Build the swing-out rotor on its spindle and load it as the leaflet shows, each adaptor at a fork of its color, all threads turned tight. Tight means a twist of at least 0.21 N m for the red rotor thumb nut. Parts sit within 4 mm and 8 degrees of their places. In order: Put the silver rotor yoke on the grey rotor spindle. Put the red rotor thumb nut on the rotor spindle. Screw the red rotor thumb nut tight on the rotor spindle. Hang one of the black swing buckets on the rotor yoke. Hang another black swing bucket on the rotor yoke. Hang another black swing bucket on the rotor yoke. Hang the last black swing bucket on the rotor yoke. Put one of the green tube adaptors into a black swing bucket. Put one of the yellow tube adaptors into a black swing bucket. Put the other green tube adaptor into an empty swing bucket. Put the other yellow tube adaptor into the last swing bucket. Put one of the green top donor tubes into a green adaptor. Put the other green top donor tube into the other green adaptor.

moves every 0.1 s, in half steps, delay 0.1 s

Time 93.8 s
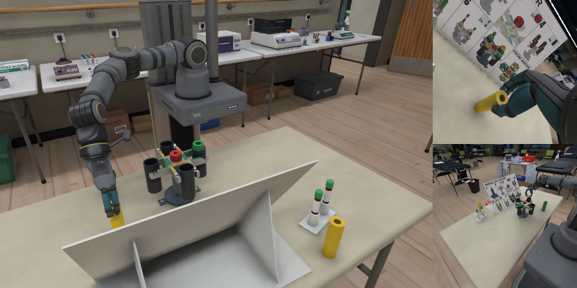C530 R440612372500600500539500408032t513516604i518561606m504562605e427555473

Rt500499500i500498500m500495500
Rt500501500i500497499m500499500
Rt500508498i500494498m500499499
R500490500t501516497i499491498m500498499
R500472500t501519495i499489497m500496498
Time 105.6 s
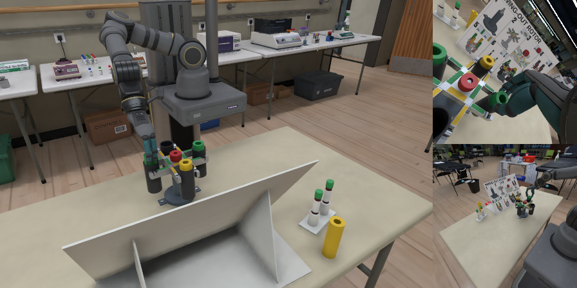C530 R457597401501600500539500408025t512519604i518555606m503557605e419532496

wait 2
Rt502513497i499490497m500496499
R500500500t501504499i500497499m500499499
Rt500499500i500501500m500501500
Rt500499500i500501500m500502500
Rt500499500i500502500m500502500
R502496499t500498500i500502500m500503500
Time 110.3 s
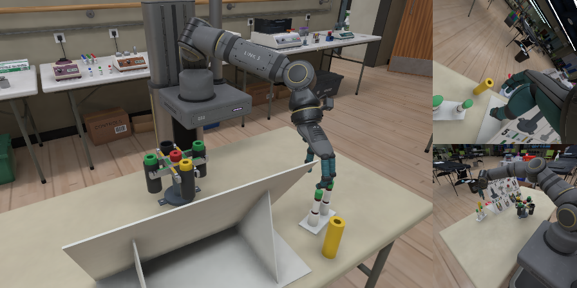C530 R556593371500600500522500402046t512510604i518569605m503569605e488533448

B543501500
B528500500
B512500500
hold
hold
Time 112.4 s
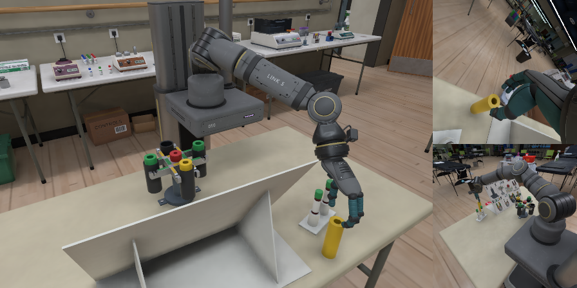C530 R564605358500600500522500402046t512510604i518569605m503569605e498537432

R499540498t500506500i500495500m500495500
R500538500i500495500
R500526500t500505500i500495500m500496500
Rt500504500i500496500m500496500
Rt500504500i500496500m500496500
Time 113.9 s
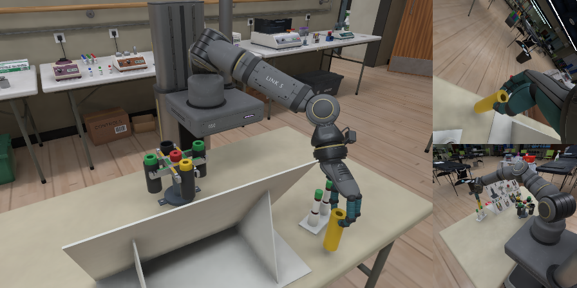C530 R564604358500600500522499402025t513522604i518558605m503559605e497538432

R460376540500524500500e462418532
R443394556502534499500
R431416568503542501500
R423444574503548501500
R421464578501550502500
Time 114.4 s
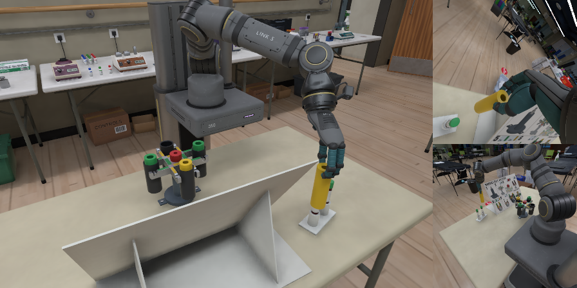C530 R556583367501600499504499400025t513521604i518558605m503559605e489520439

R418474577501552502500e470434560
R417478575501552502500e472442561
R415480572503552501500
R414480570503550501500
R411480567503550501500
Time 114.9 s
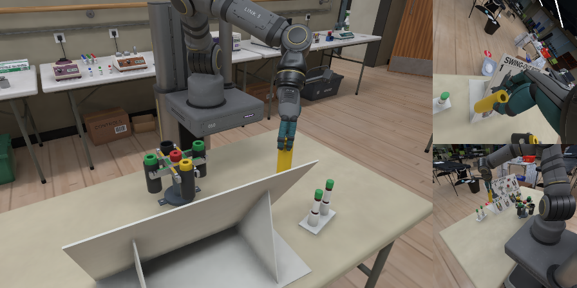C530 R537576384501600499465499406025t513521604i518558605m503559605e483506452

R410480565503550501500
R411480563502550499500e495458579
R410480561500552500500e503462581
R406478558501552502500
R406478558503550501500e532468596
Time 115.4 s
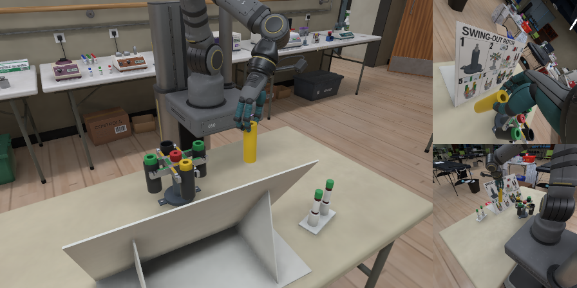C530 R518572397501600499434500425025t513521604i518558605m503559605e481496469

R411482554503548501500e522478580
R417486548503544501500e487492549
R417486544503544501500e444504522
R411480545502546499500e420510514
R404478546500548500500
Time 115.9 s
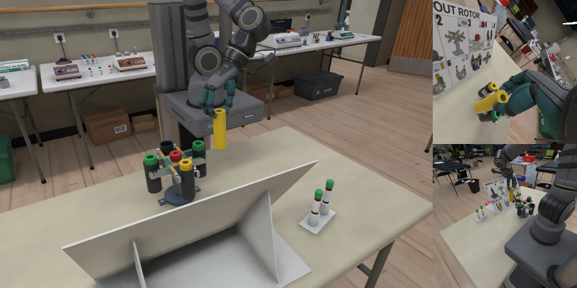C530 R500569408501600500413500451025t513521604i518558605m503559605e481492483

R401478548500550500500
R400478546501550502500
R397478545501550502500
R398482542501550502500
R399490540500550500500t500515496m501494498
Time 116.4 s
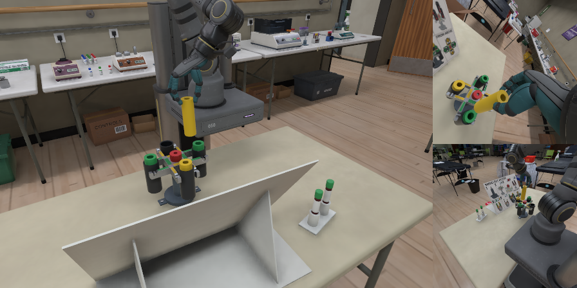C530 R482565417501600500402500480025t513521604i518558605m503559605e465495488

R412510535502544499500
R428540527502536499500
R451560518501524502500
R473562509
R488546504
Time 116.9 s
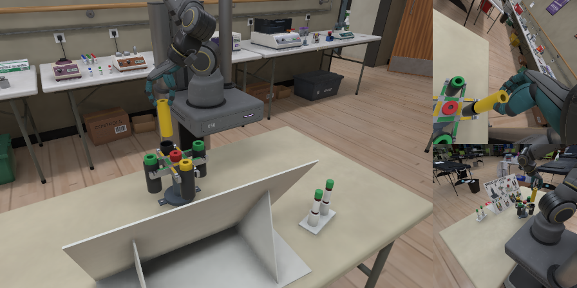C530 R463570424501600500401501511025t512521604i518558605m503559605e460497492

R498526501500502500500
hold
hold
hold
hold
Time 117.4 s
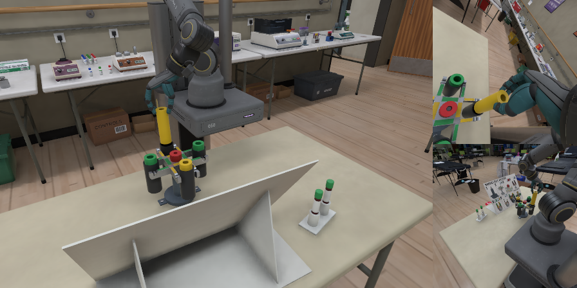C530 R463575425500600500401500512025t512521604i518558605m503559605e462497491

hold
R503500496
hold
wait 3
R502500499501500502500
hold
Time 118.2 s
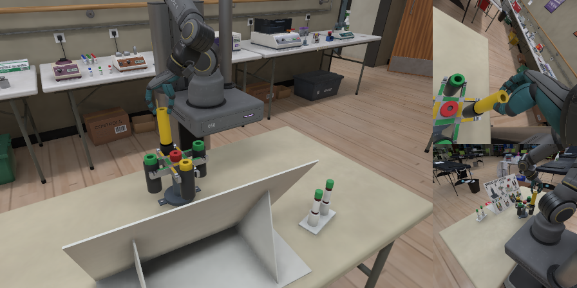C530 R463575424500600500401500512025t512521604i518558605m503559605e462496490

R504502498502500504500
R504504498502500504500
R502512499502500504500e522492491
R502522499e523492488
R502540499e528492479
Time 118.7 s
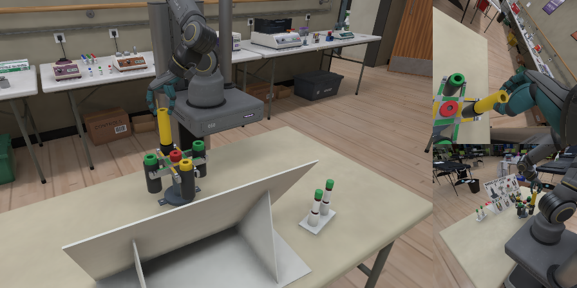C530 R463576424498600501401498512025t512521604i518558605m503559605e464496489

R502554499e528494470
R500566500t502515496e523498462
R499570498e507506456
R499570498e487516451
R501566497
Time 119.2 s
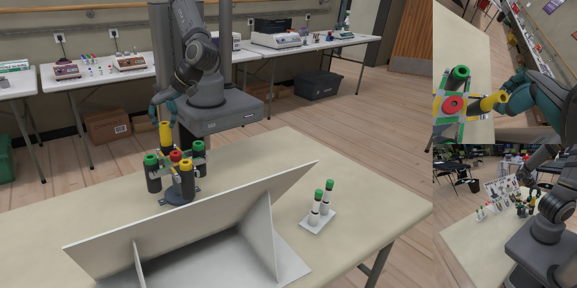C530 R463585425498600501401498512025t512521604i518558605m503559605e469495483

R502556499
R502542499
R500524500
R500510500
hold
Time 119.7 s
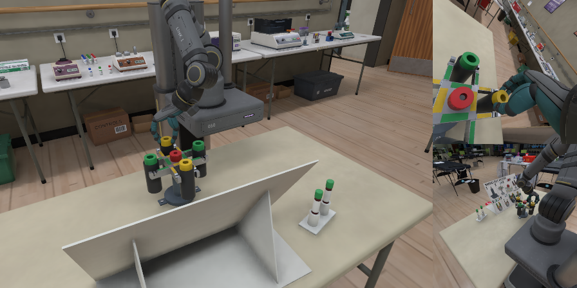C530 R463598424498600501401498512025t513521604i518558605m503559605e465499474

hold
Rt501508498i499495499m500497499
R502498499t499500500i500499500m500499500
Rt500499500i500501500m500501500
Rt500499500i500502500m500502500
R499500498t500499500i500502500m500503500
R499496498t500498500i500503500m500503500
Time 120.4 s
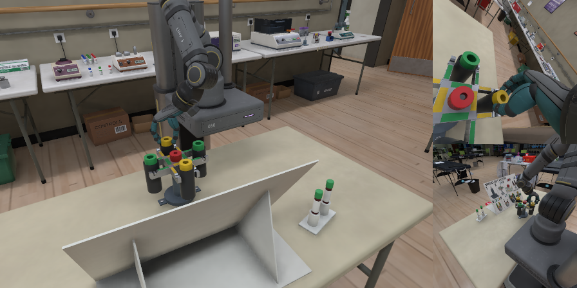C530 R464598425498600501401498512028t513519604i518559605m503560605e465498475

R499478498t500491500i500508500m500508500
R504456498t500499500i500501500m500499500
R516434492502494499500e539474543
R537428484502486499500i499497500m500496500e542476539
R569444468502476499500e531488513
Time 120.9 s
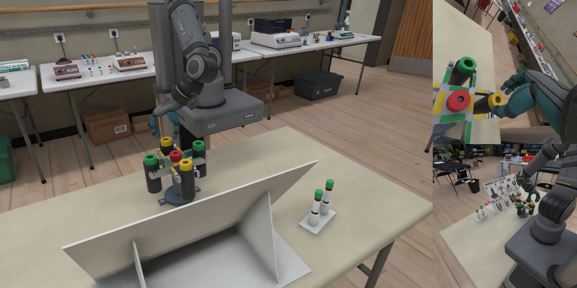C530 R464592424498600501401498512035t512515605i518563605m503563605e469496479

R597470456502466499500e518500478
R618494445502458499500e503514445
R625508442501454497500e497524423
R629516440499454498500e501532412
R630518439499454498500e508538409
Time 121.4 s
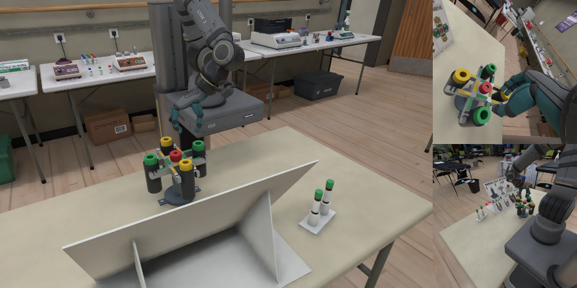C530 R483586416498600502401498488032t513517604i517562605m503562605e473496474

R630518439499454498500e520542410
R630516439499454498500e528546414
R629516440499454498500e537546419
R630516442499454498500e546548426
R630518442498452496500e551550432
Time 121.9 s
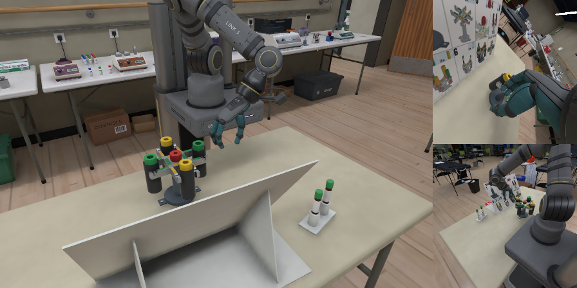C530 R511589403498600501410499456032t513517604i517562605m503562605e477505455

R629518440498452496500e557552440
R629516440498452496500e560554445
R630516439499454498500
R629516440499454498500
R626518439499454498500
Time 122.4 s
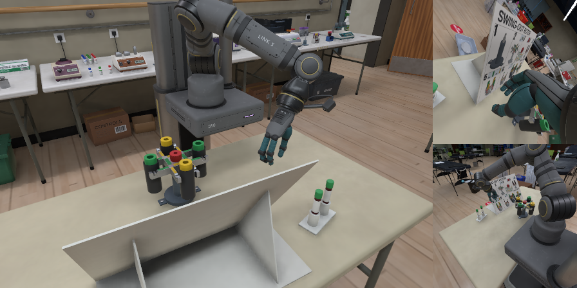C530 R538593391499600501430500428032t513517604i517562605m503562605e489516442

R612524446498458496500
R591534454496466497500e554556478
R559540470496478497500
R529542483
R510530493499494498500
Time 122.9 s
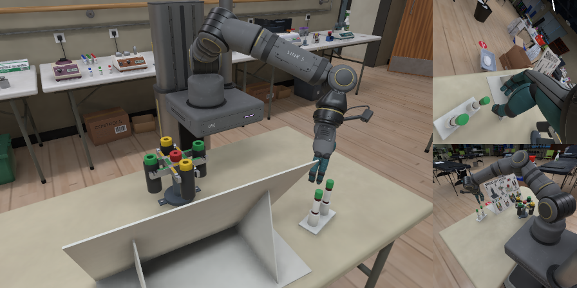C530 R560599381499600501452500412032t513517604i517562605m503562605e503528436

hold
hold
hold
hold
hold
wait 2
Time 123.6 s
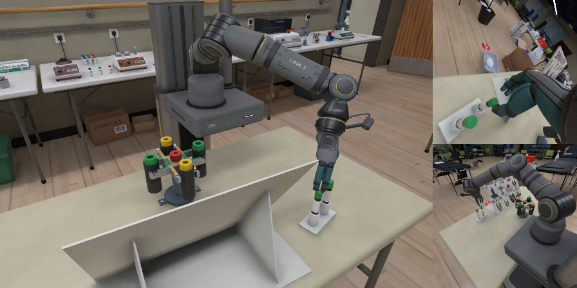C530 R562603380500600500455500411032t513517604i517562605m503562605e504530436

R497498499
hold
hold
R498500501
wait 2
R497516499
R497532499t500502500i500498500m500497500
R497544499t500504500i500496500m500495500
R498542501499502498500t500504500i500496500m500495500
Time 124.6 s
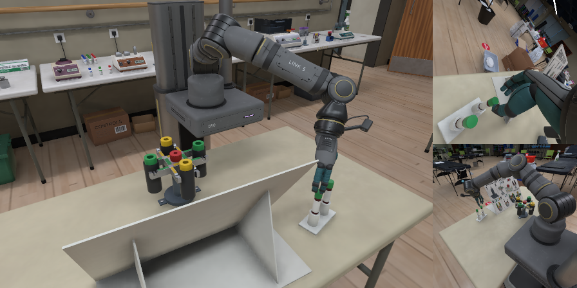C530 R561605380500600500455500411031t513517604i517561605m503561605e504531435

R498528501t500504500i500496500m500495500
Rt500504500i500496500m500495500
Rt500504500i500496500m500495500
Rt500504500i500496500m500495500
Rt500504500i500496500m500495500
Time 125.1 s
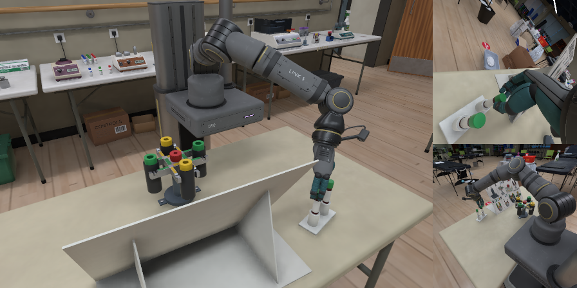C530 R561610380501600500454500411018t513523605i517555605m503553605e505533435

Rt500505500i500495500m500495500
Rt499500500i500495500m500499500
R499496498t500503499i500499499m500499499
R499480498t501509497i500497498m500497498
R499460498t501515496i500495498m501496498
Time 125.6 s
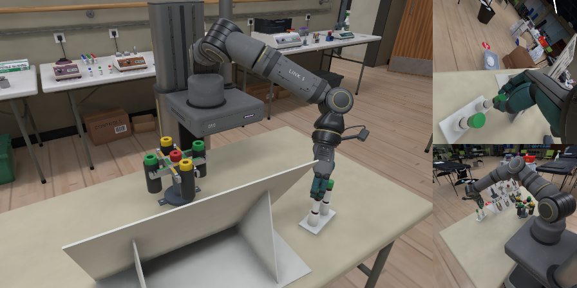C530 R561610380501600500454500411013t513524605i517551606m503549606e505533435

R500438500t501511497e488476508
R496424502e485470510
R484408504500504500500t500509497e476458514
R465400506500510500500e468448521
R435408513501518502500
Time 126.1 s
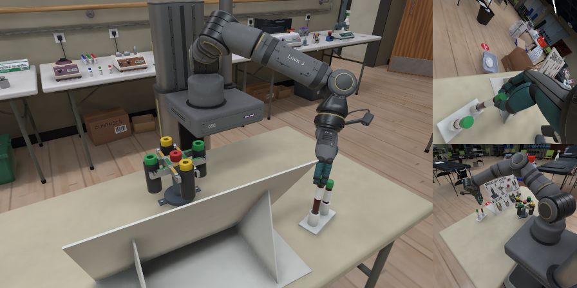C530 R561598380501600500453500412011t513527604i518551605m504549605e502527436

R406424518501526502500
R384440523501532502500t501511497i499493498m500495498
R374452525500536500500t501513496i499492497e427444541
R370458527500538500500m500494498
R368460526503538501500
